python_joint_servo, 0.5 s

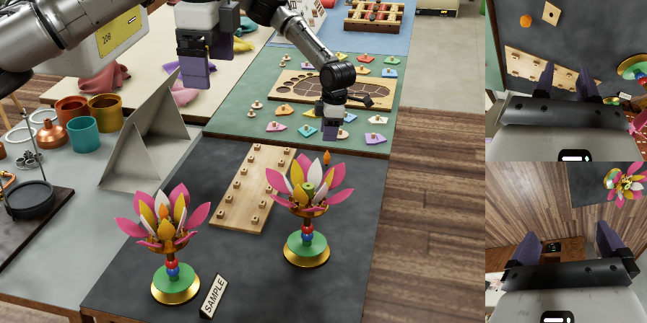R joints 111 64 -86 101 104 -110 40, 469 -388 650, 0 0 -100, 0 100 0, 94. L joints 61 35 -88 75 76 -73 -123, 551 239 183, -9 -4 -100, 28 -96 1, 40. Torso joints 554. Base. Camera 761 -1086 975, -28 78 -55, 95 31 -5
right.servo_j([1.939, 1.123, -1.505, 1.766, 1.816, -1.925, 0.693])
right.gripper.move(0.094)
left.servo_j([1.064, 0.618, -1.531, 1.301, 1.320, -1.266, -2.151])
left.gripper.move(0.040)
torso.move(0.554)
base.move(0.000, 0.000, 0.000)

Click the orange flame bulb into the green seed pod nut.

left.servo_j([0.921, 0.687, -1.536, 1.153, 1.239, -1.033, -2.328])
